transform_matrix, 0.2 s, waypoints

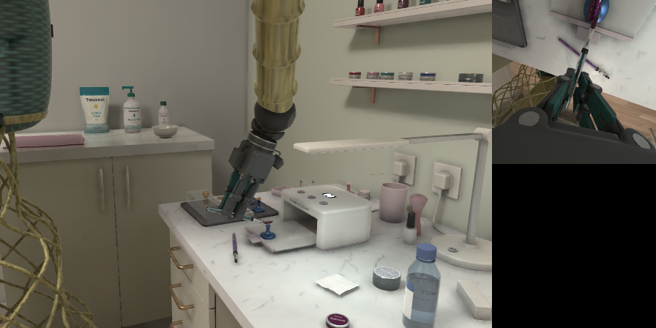R 517 -324 99, -32 19 -93, -12 -98 -16, 9. Camera 127 -1118 394, 46 86 -22, 88 -47 1
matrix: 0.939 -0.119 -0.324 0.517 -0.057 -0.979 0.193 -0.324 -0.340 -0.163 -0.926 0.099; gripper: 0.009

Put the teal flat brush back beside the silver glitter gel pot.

matrix: 0.938 -0.119 -0.326 0.515 -0.057 -0.979 0.193 -0.324 -0.343 -0.163 -0.925 0.098; gripper: 0.000
